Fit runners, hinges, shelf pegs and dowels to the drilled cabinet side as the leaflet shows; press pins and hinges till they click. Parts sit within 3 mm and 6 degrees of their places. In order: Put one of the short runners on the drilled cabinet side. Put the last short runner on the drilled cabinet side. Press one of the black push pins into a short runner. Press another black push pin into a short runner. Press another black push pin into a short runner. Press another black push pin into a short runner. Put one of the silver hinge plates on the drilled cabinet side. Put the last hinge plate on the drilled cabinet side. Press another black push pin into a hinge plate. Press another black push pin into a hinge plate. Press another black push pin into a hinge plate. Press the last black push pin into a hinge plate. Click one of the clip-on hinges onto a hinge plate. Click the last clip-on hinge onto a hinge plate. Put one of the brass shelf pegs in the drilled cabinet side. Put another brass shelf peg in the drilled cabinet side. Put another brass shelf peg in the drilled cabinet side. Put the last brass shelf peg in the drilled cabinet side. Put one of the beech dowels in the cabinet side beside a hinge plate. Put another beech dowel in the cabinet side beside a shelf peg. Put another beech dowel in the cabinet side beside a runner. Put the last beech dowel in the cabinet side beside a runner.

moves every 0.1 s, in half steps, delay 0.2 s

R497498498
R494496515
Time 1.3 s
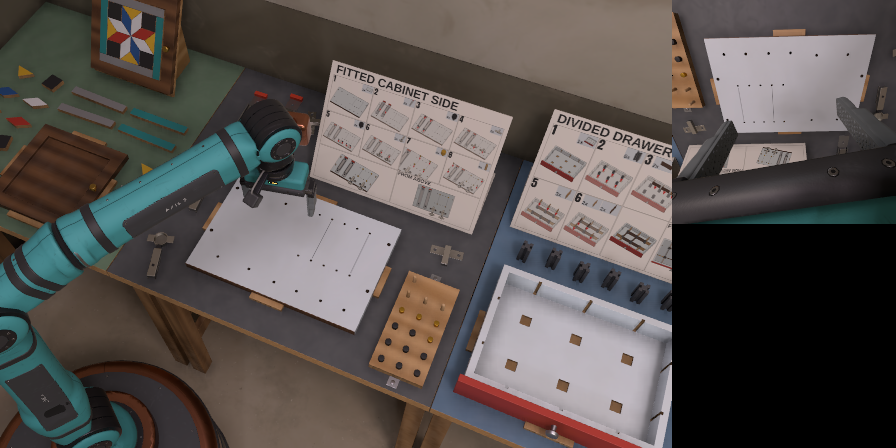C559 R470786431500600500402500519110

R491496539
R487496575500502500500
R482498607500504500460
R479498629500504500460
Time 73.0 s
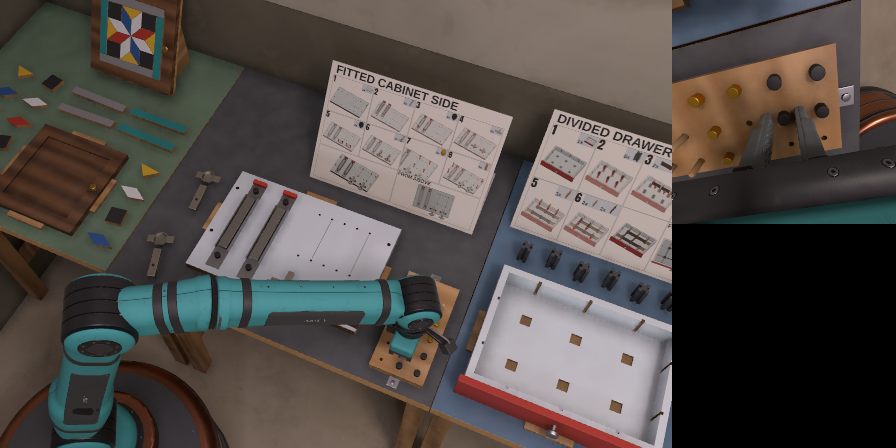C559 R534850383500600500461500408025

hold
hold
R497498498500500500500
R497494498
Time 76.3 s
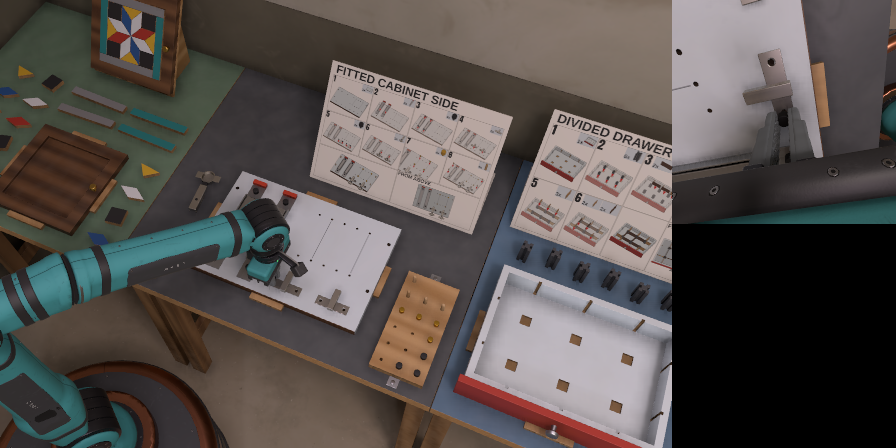C559 R461848423500600500461500408011

R499522497
R499520497
hold
R499504497
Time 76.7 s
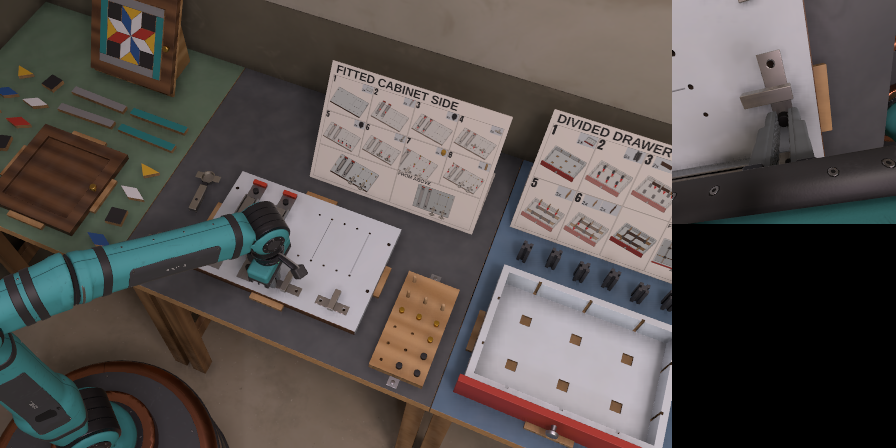C559 R461850423500600501461501408011

R499496497
R499492497
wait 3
R499492497500500500511
hold
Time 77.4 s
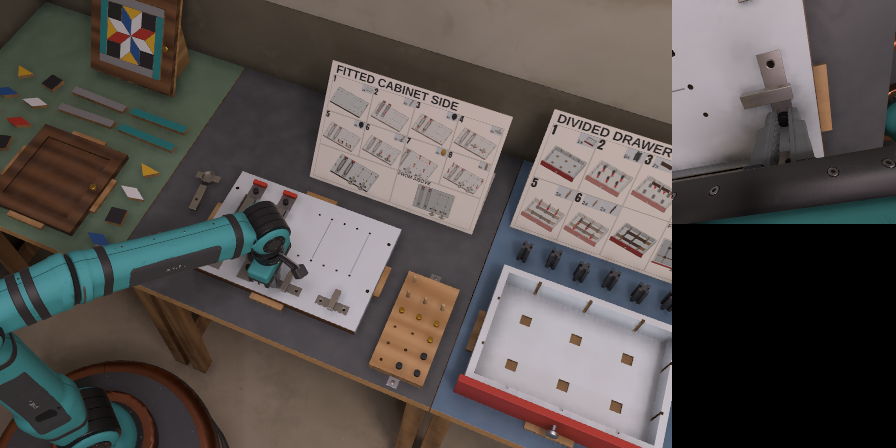C559 R461850423500600500461500408011

hold
hold
R502488497
R508470491
R530460476
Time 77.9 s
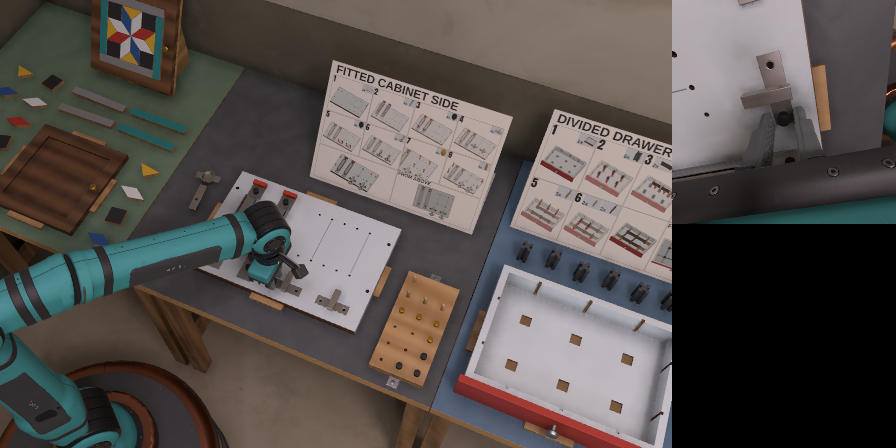C559 R462849423499600500461500408022

R562464452
R591478434500500500504
R608490424
R613496420
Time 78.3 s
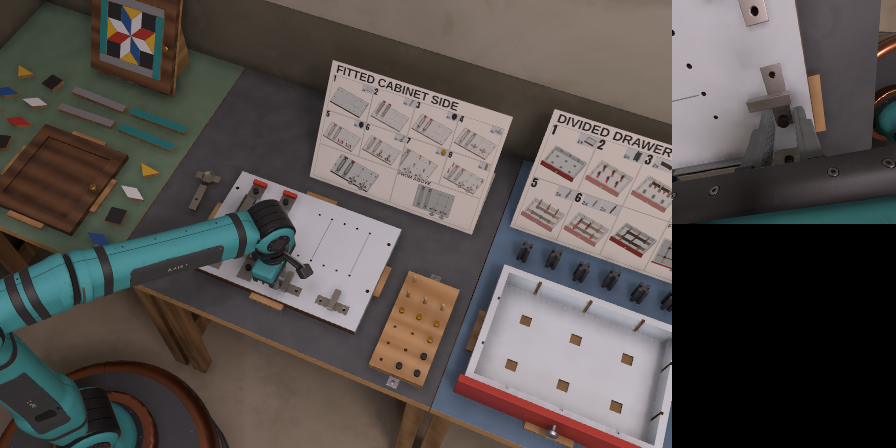C559 R466844419500600500461500408022

R613498420
R611498419
R611498419
R611498419
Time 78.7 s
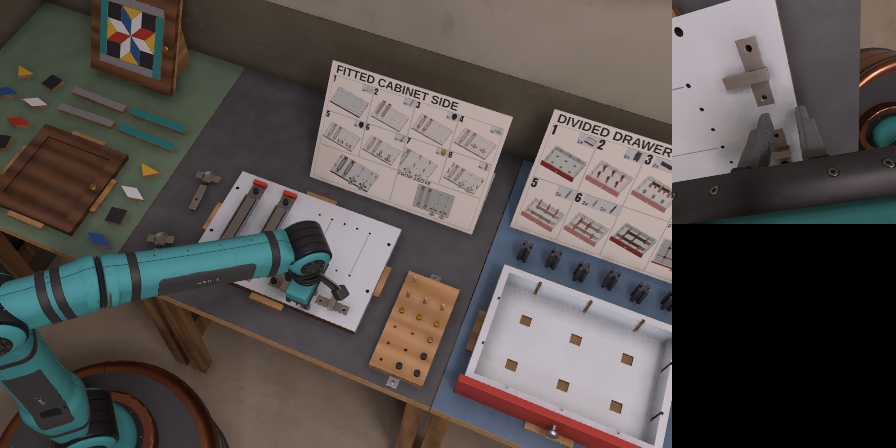C559 R484843407499600501461500408026

R614498418
R613498420
R613498420
R607500423
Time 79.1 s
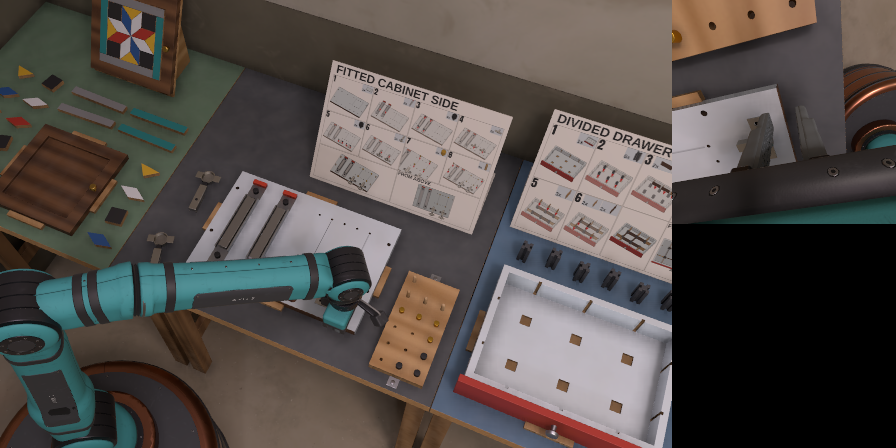C559 R503843393499600501461500408026

R599502428
R581504438
R560508456
R535508472499500497500
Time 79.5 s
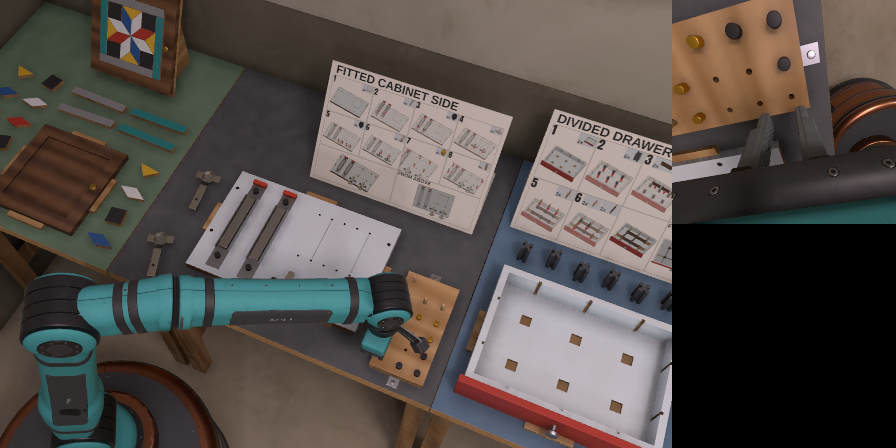C559 R521844380499600501461500408026

R515506486
hold
hold
R498498499
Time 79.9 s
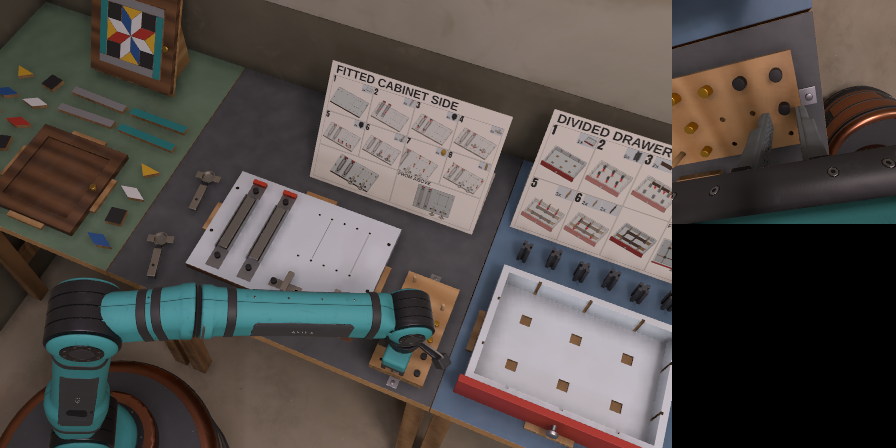C559 R530845374500600500461500408026

hold
R498500499
R498508499
R498518499
R498522499
R498522499
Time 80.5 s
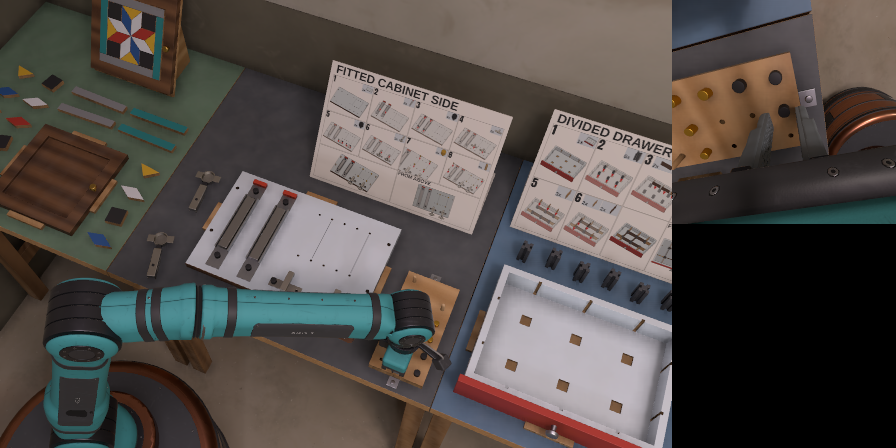C559 R530846374500600500461500408026

R498514499
R498508499
hold
hold
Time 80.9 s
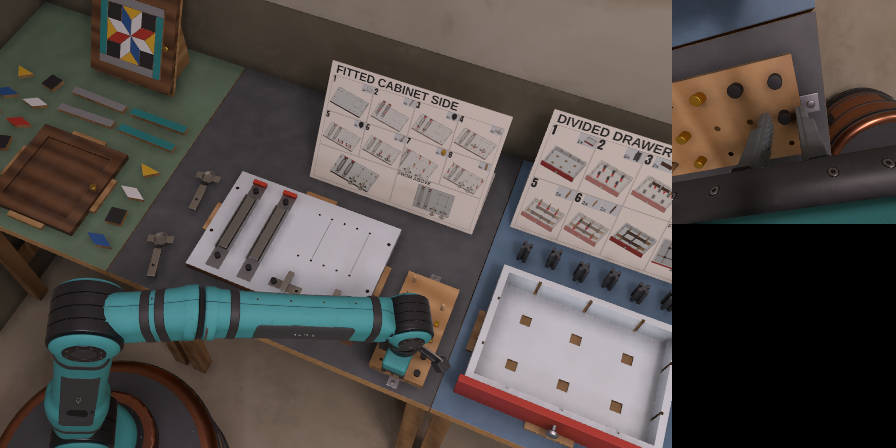C559 R530850374500600500461500408026

R497498498500500500474
hold
hold
R498496499
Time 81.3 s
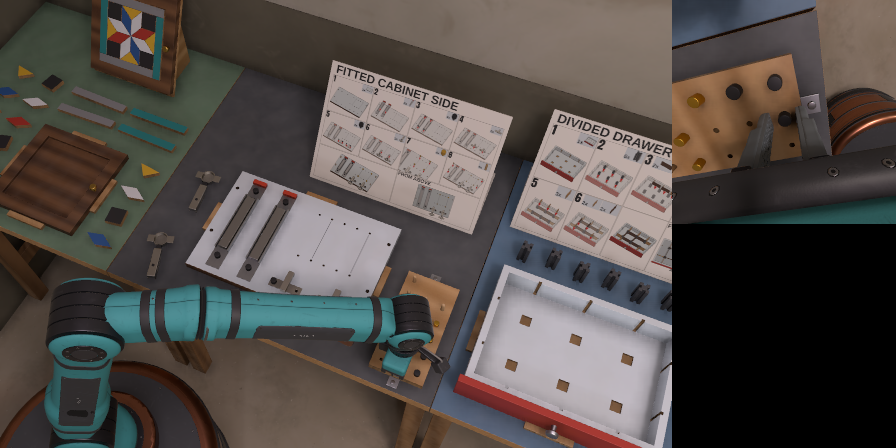C559 R530850374500600500461500408018

R498484499
R497460501
R475444516
R442444541
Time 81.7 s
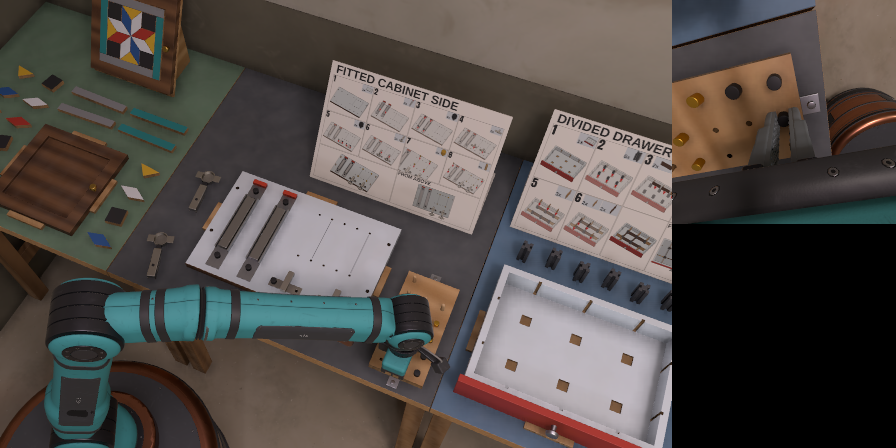C559 R530850374500600500461500408012

R409460566
R392476579
R388488583
R387496585
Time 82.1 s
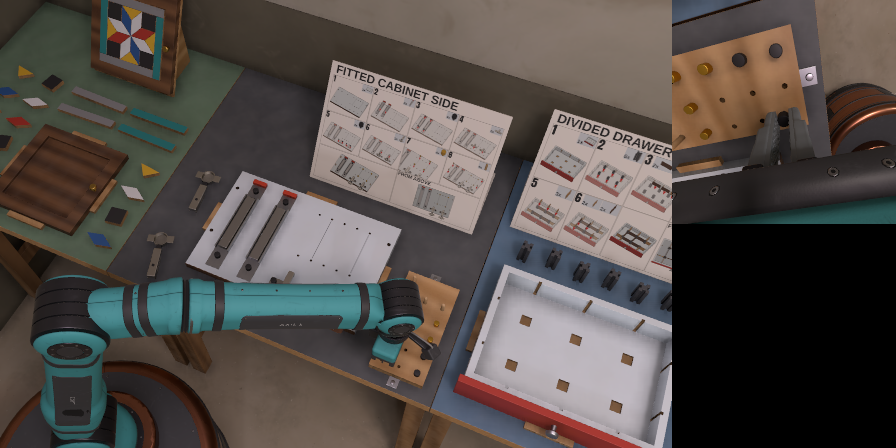C559 R523842380500600500461500408012

R384498586
R384498586
R384498586
R384498586
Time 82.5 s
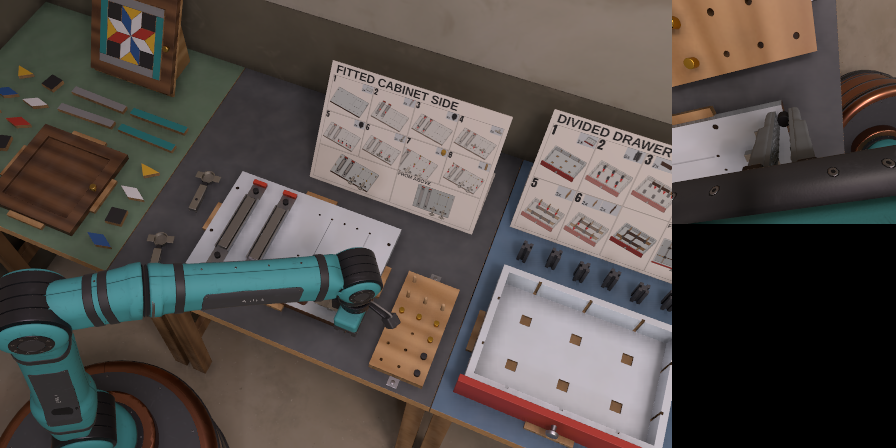C559 R504841394500600500461500408012

R389500581
R396506576
R417514561
R445526540
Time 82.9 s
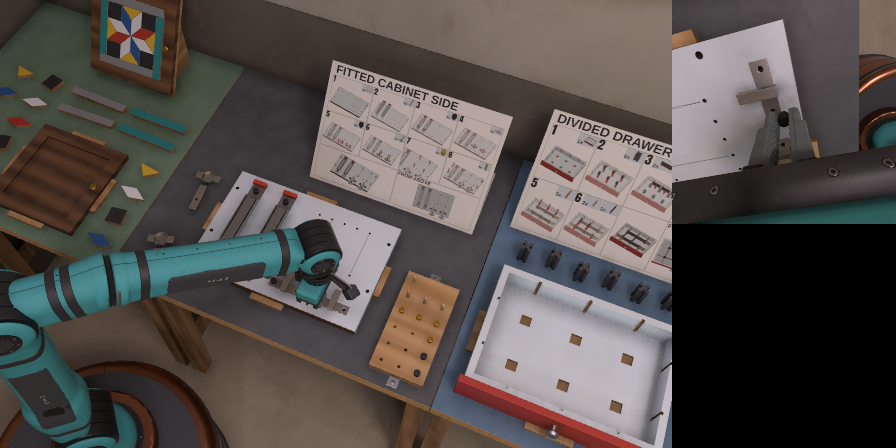C559 R485841409500600500461500408012

R470526520
R489518507
hold
hold
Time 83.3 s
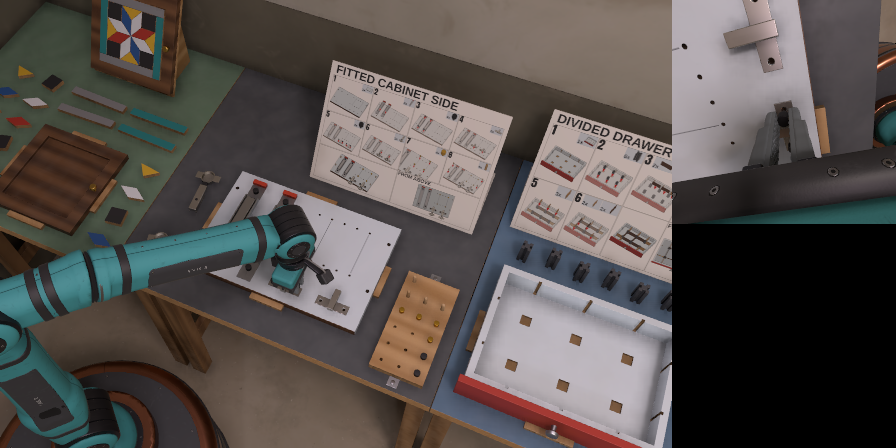C559 R475845417500600500461500408012

hold
R499500497
R499504497
R498510496
R498514496
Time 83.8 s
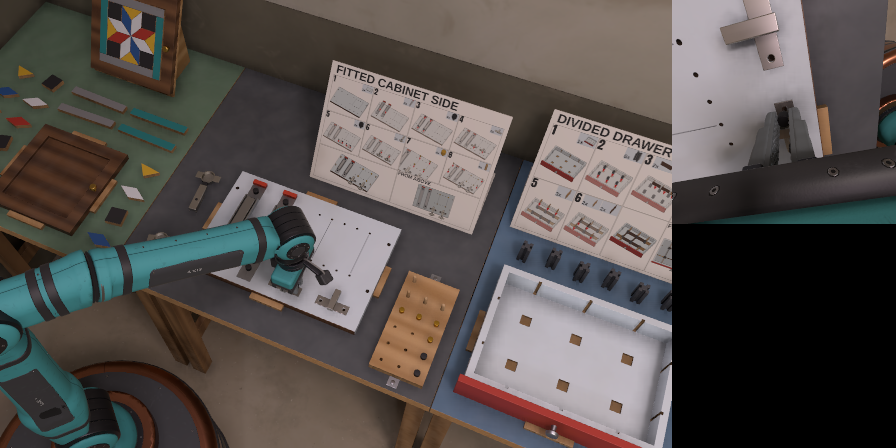C559 R474846417500600500461500408012

R498516496
R499518497
R499522497
R499522497
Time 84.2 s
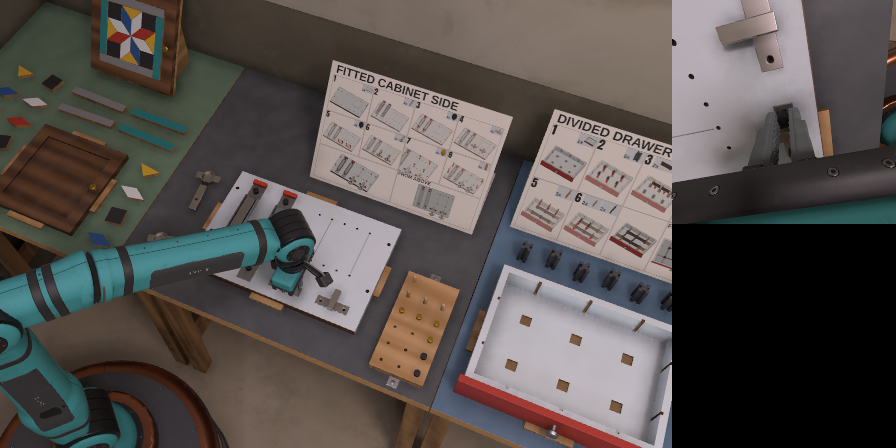C559 R474848417500600501461500408012

R499520497
R499512497
R499502497
R499492497
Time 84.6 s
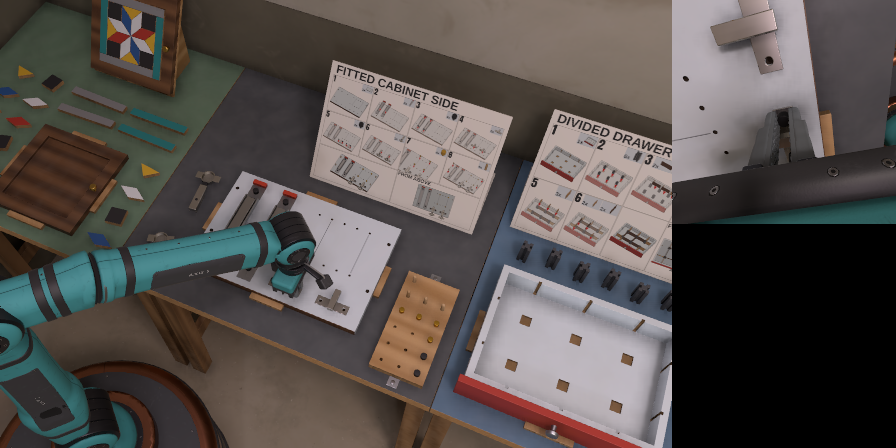C559 R474850417500600501461501408012

R499490497
hold
hold
R499490497499500497510
hold
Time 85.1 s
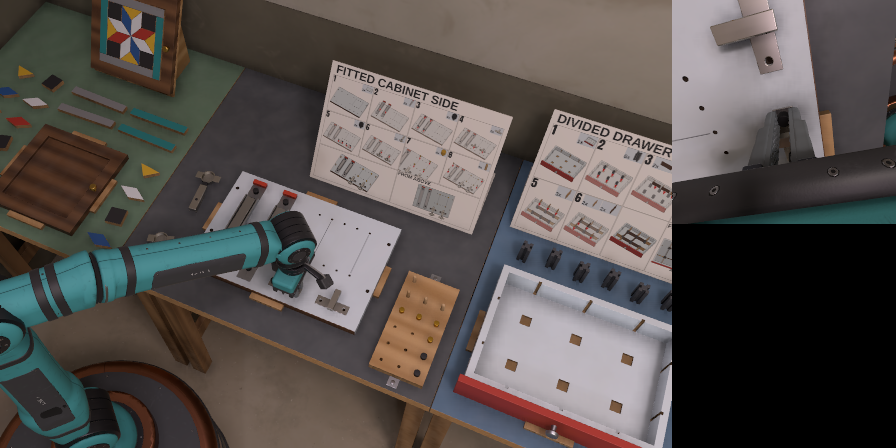C559 R474850417499600500461500408012

hold
R498498499500500500500
R499496497
R508478493
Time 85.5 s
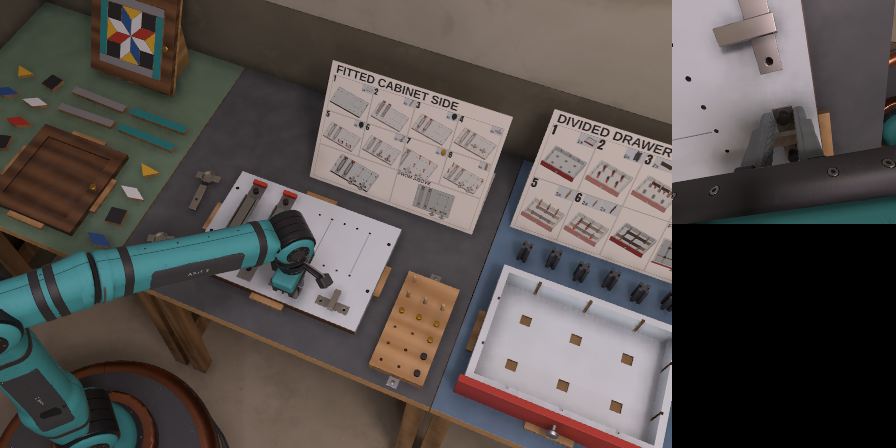C559 R474849417500600500461500408022

R522460485
R558458467
R592472449500500500504
R618488434
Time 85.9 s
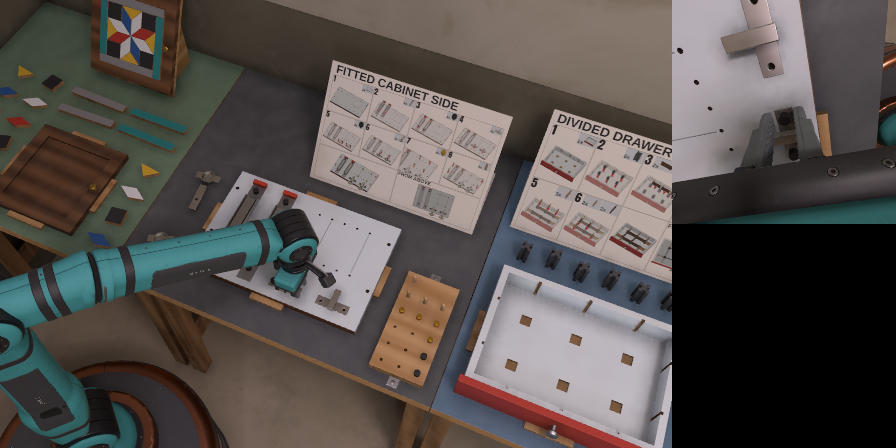C559 R477845416500600500461500408022

R626494429
R627496428
R627496428
R629498429
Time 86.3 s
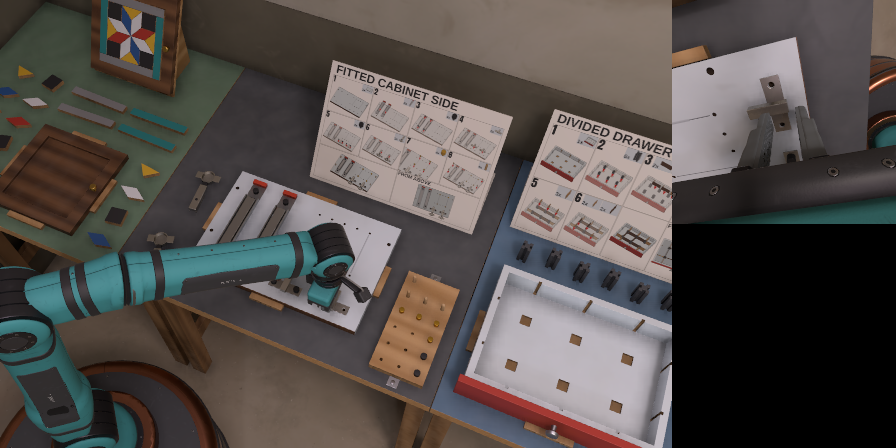C559 R496843406499600501461500408026

R629498429
R629498429
R626498429
R621500434
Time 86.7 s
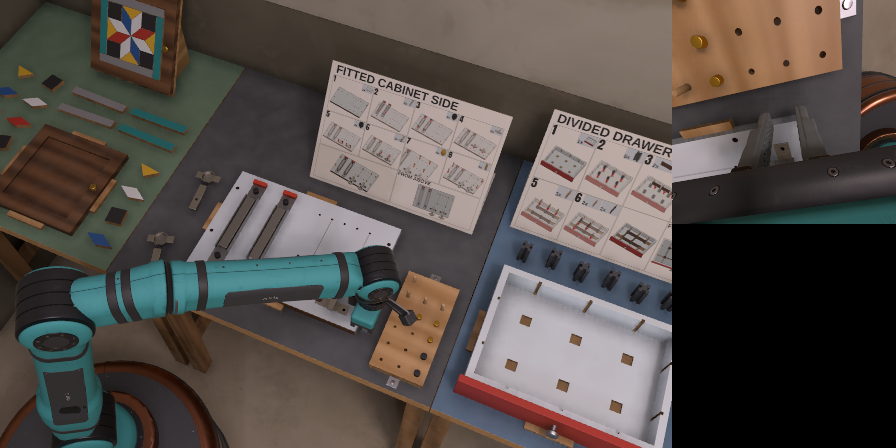C559 R517843394499600501461500408026

R609502438
R583508451
R557510466
R529508482
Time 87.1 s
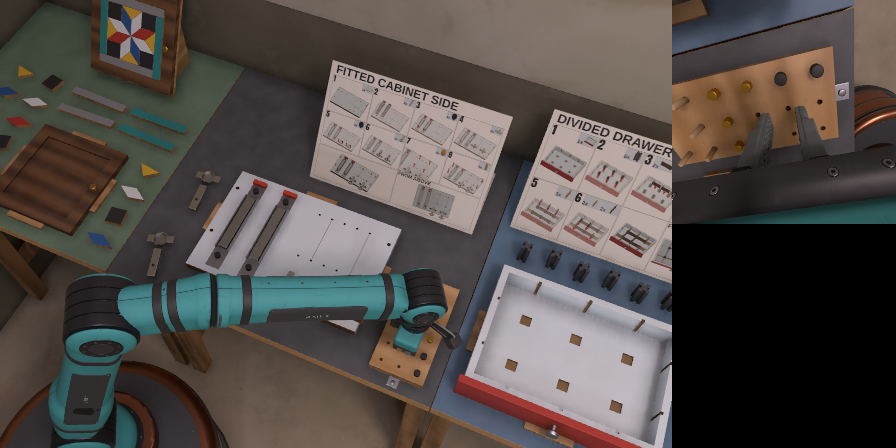C559 R537844383499600501461500408026

hold
hold
R498496499
hold
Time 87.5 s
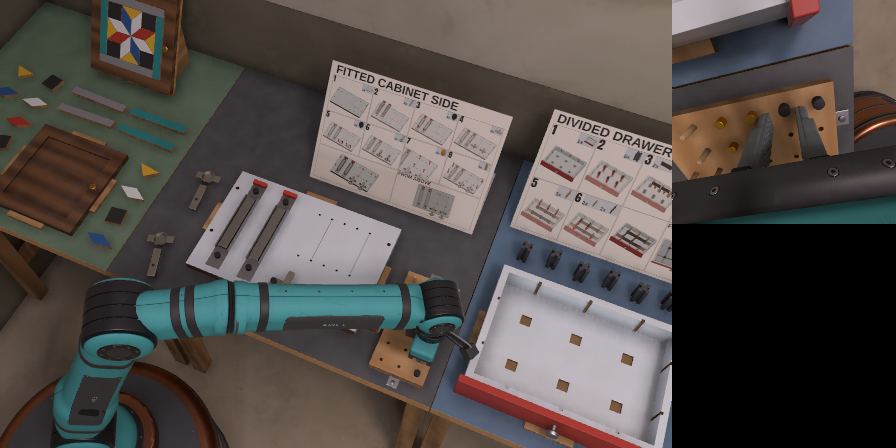C559 R543845380500600500461500408026

hold
R498508499
R498518499
R499524497
R499522497
R499514497
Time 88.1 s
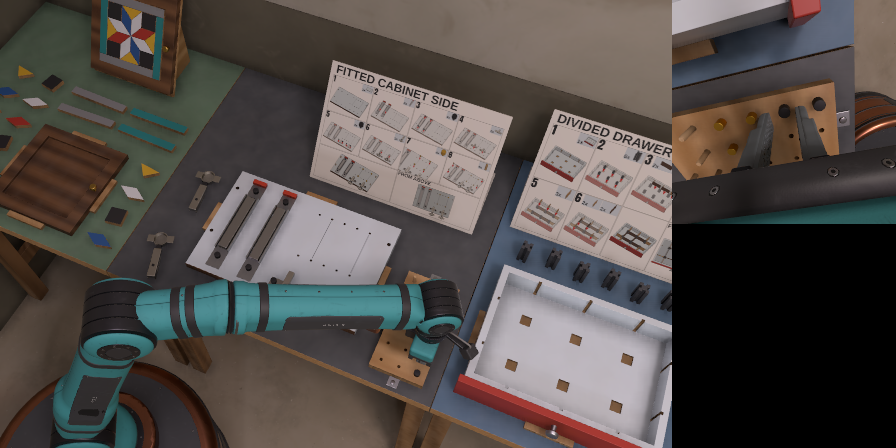C559 R543847380500600500461500408026

R498508499
hold
hold
hold
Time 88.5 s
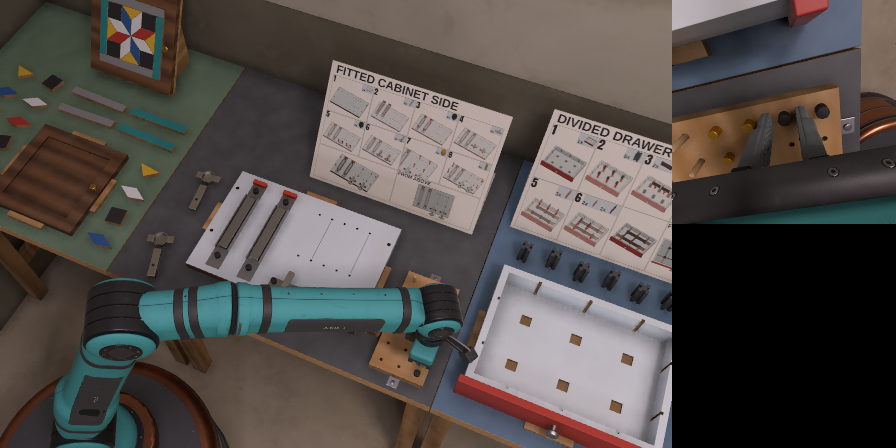C559 R543850379500600500461500408026

R497496498500500500474
hold
hold
hold
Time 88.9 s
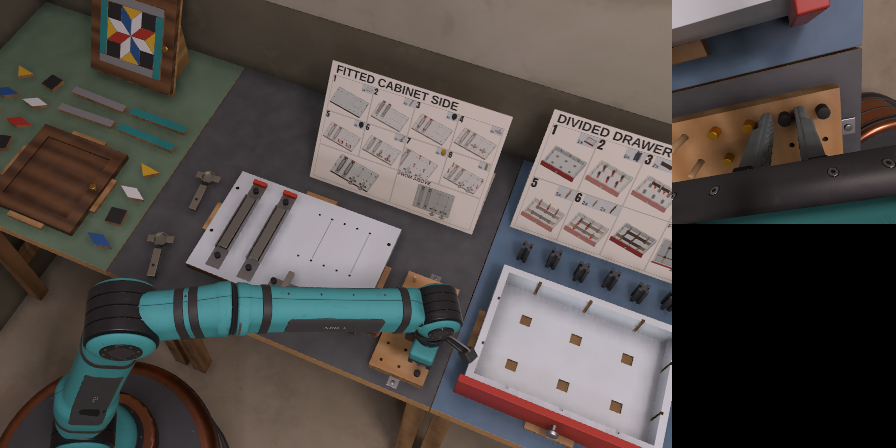C559 R543850380500600500461500408014

R498486499
R498464499
R479448509
R446444529
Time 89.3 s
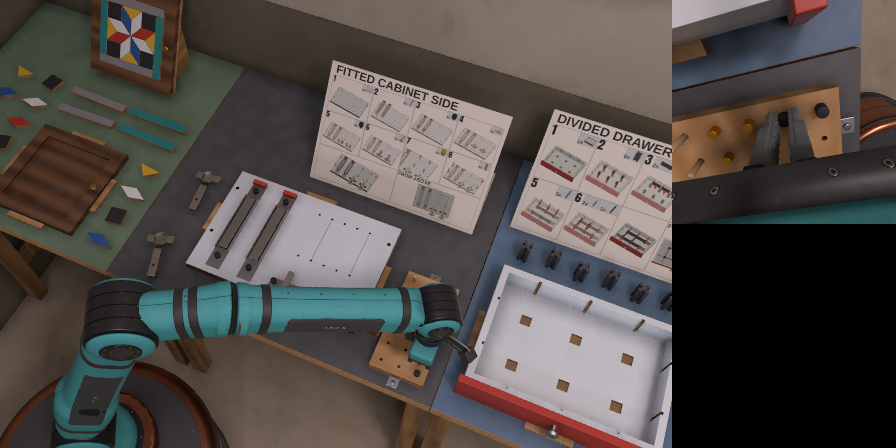C559 R543849379500600500461500408011

R413456547
R393474558
R386488562
R383496564
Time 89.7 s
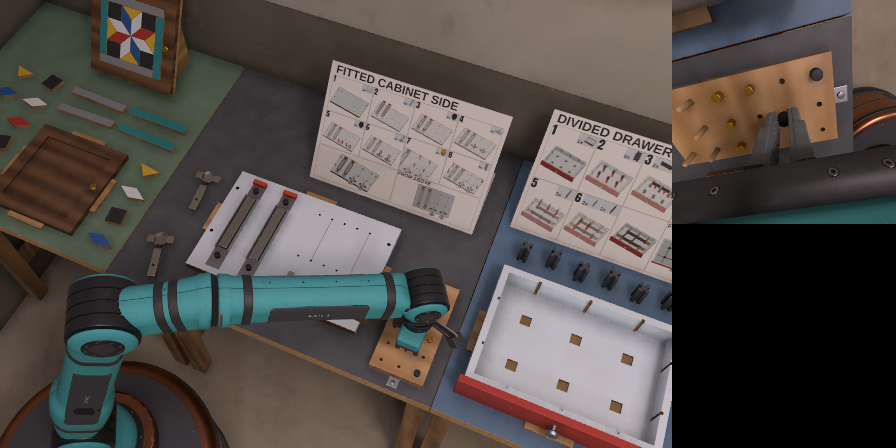C559 R534841385500600500461500408011

R383496564
R383496564
R383496564
R383498564
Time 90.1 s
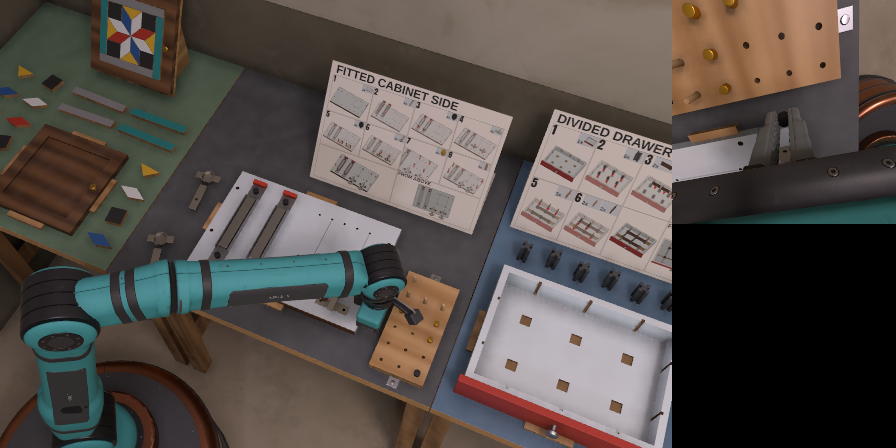C559 R515841396500600500461500408011

R389502561
R399508555
R421516542
R447524527
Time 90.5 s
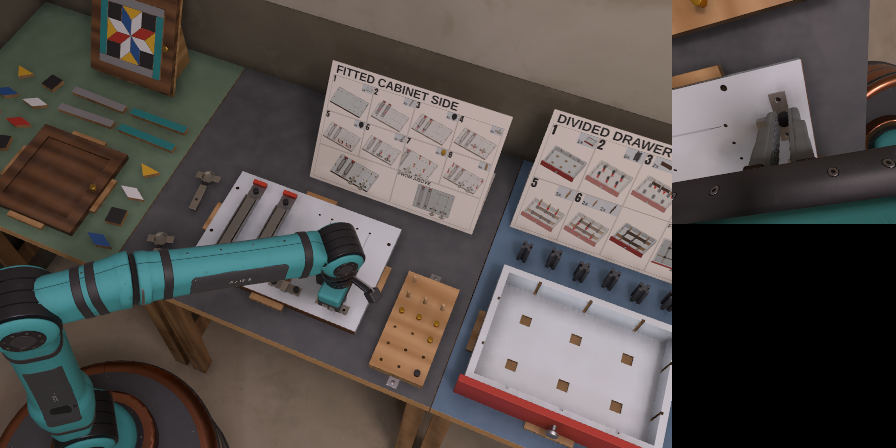C559 R496841407500600500461500408011

R474522513
R491516504
hold
hold
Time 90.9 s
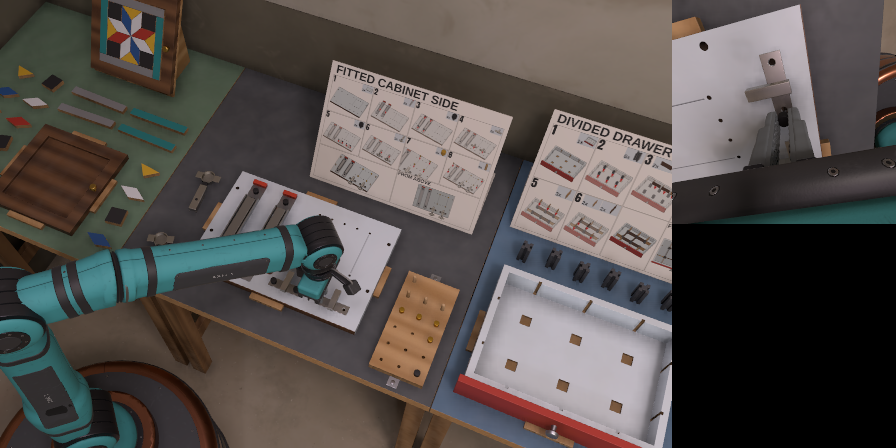C559 R488845412500600500461500408011

hold
R497500498
R497504498
R498510499
R498514499
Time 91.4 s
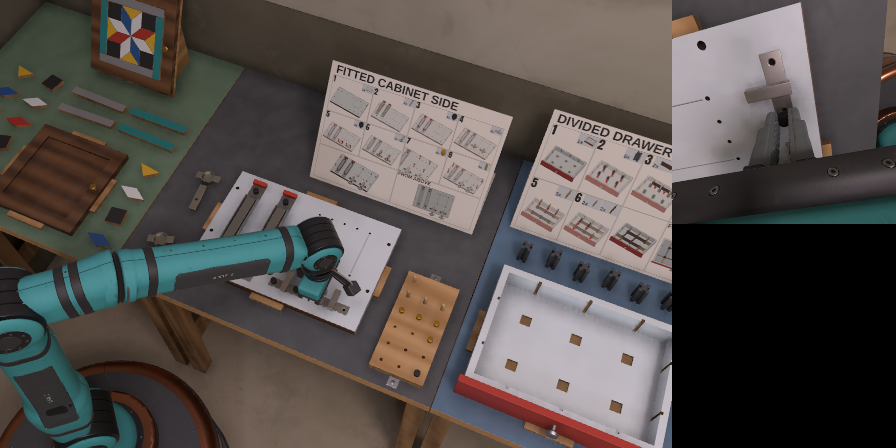C559 R488846412500600500461500408011

R498518499
R498518499
R498522499
R498522499
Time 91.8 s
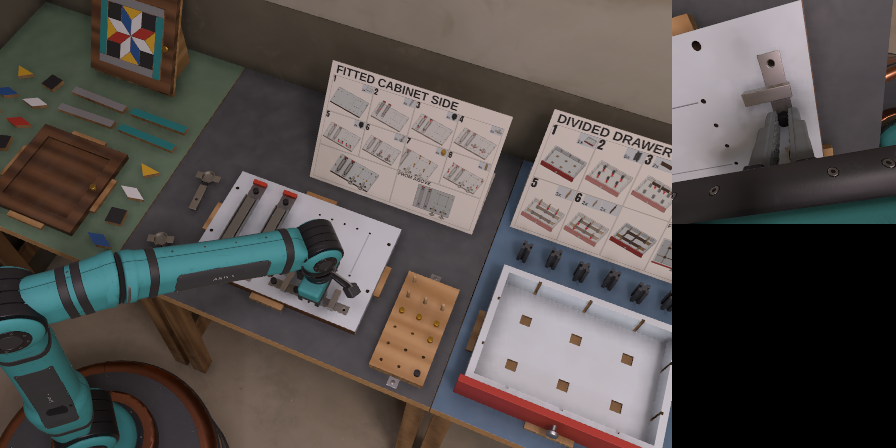C559 R488848411500600500461500408011

R498520499
hold
R498502499
R498494499
R498492499
hold
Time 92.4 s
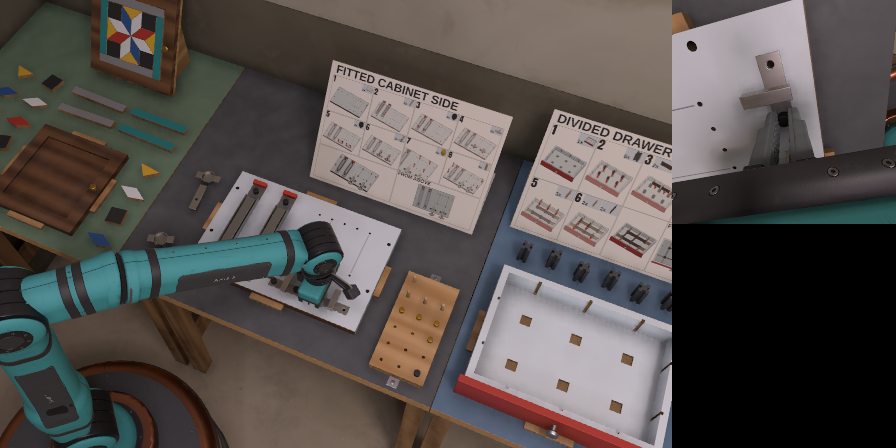C559 R488850411500600500461500408011

hold
R498492499501500498511
hold
hold
hold
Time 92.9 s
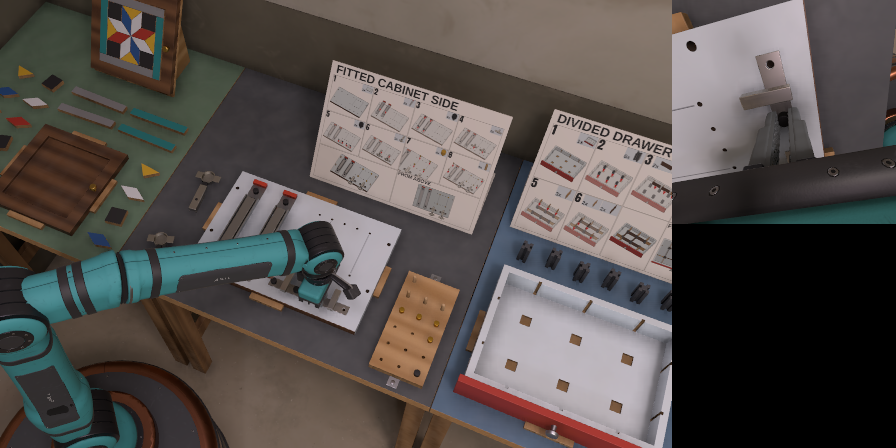C559 R488850412500600500461500408017

R499494497
R507476492
R520460481
R551460455
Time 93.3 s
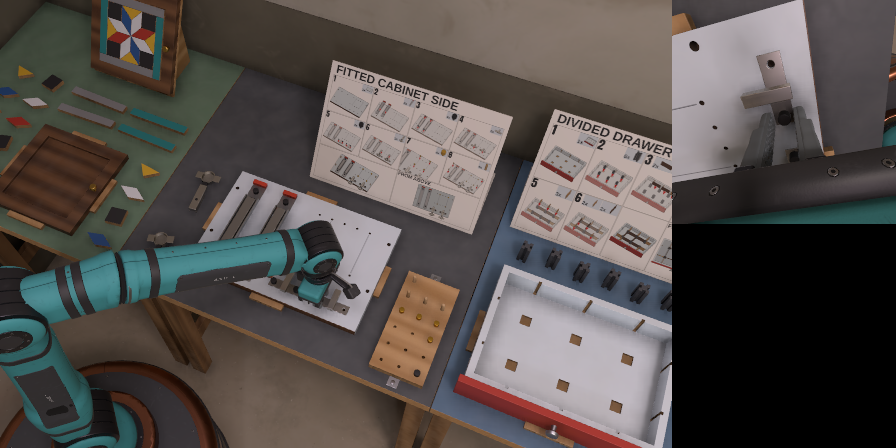C559 R488849411500600500461500408022

R581472431500500500504
R604486415
R612494410
R613498408
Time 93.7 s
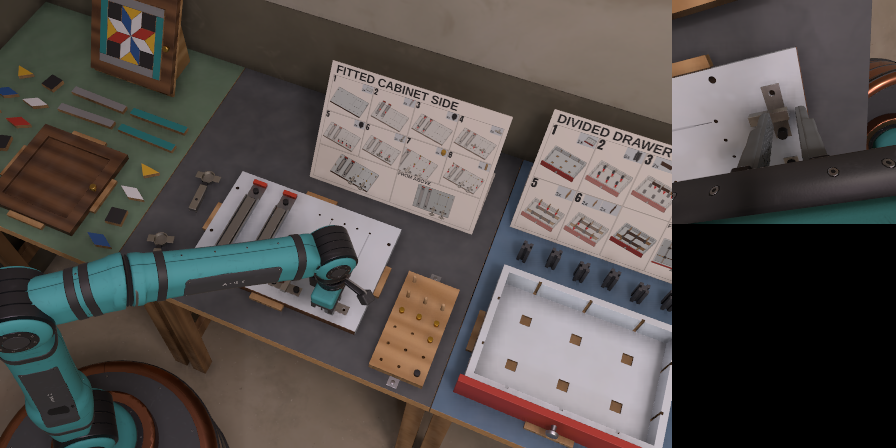C559 R497843404500600500461500408026

R614498406
R614498406
R611498407
R605500413
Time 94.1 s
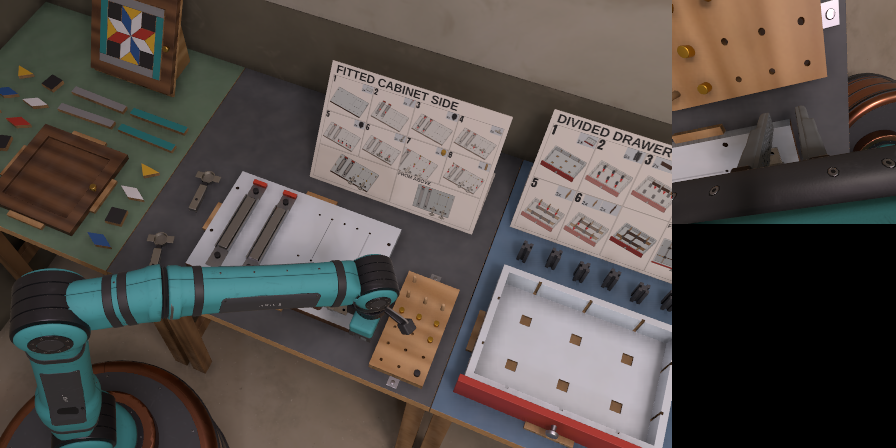C559 R516843389500600501461501408026

R596502421
R574508439
R550510457
R526508475
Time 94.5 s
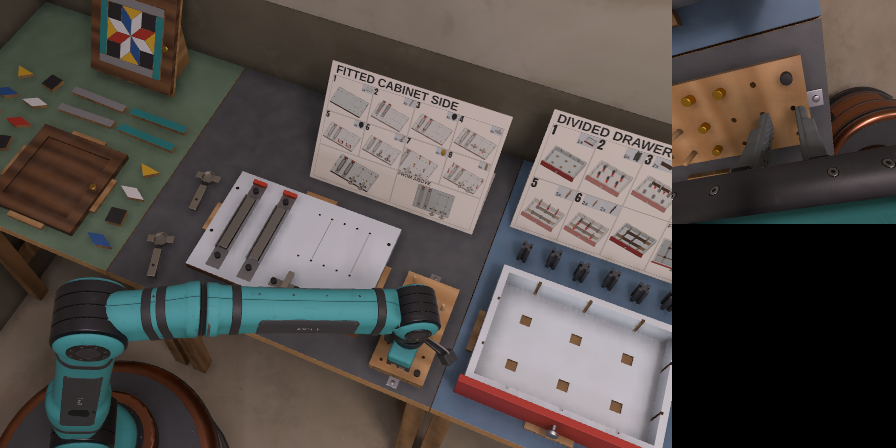C559 R534844375500600501461501408026

hold
hold
hold
R498508499
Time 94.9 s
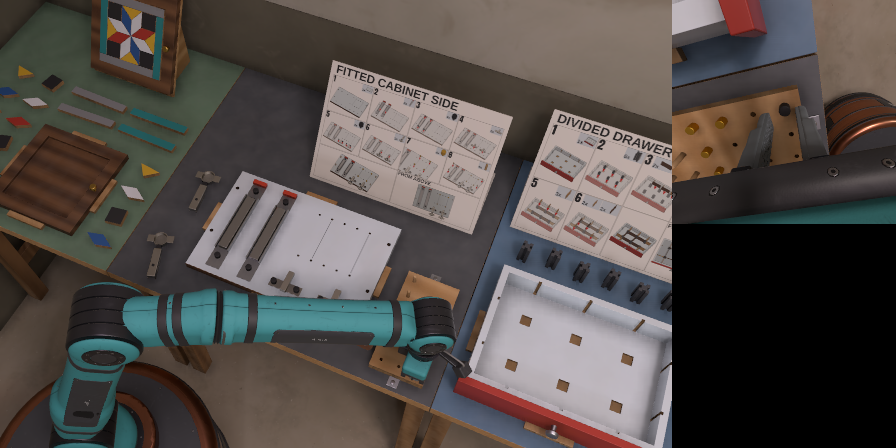C559 R539845370500600500461500408026

R499518497
R499524497
R499522497
R497514498
R497508498
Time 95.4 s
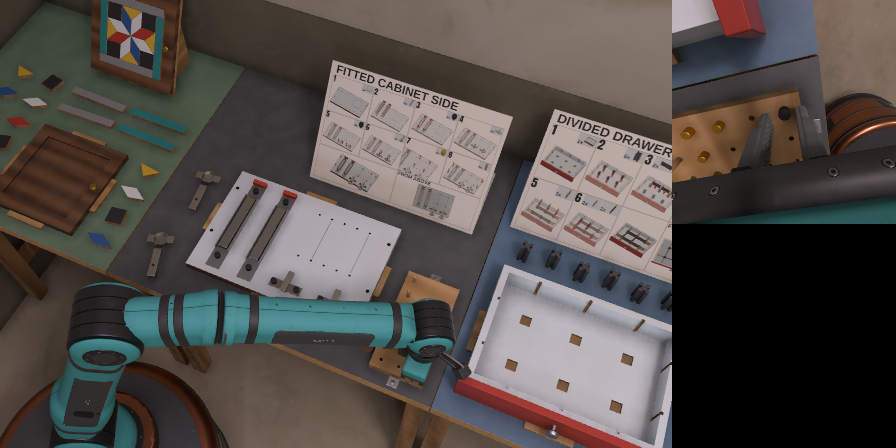C559 R539848370500600500461500408026

hold
hold
R498498499500500500474
hold
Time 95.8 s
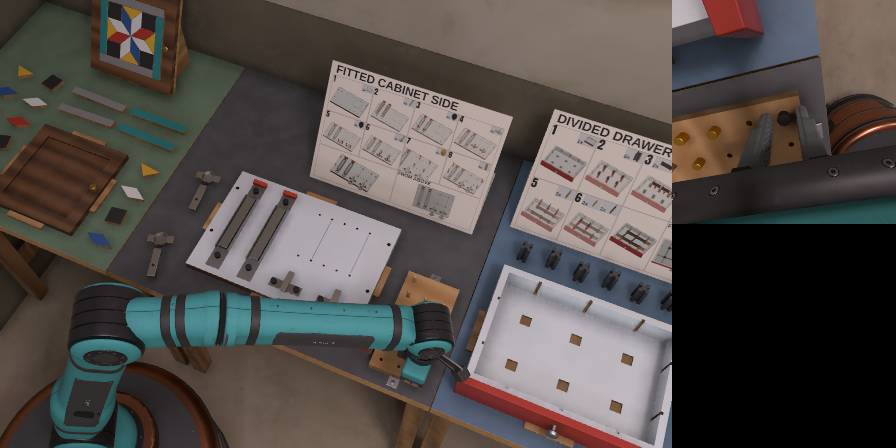C559 R539850370500600500461500408026

hold
hold
R498494499
R498474499
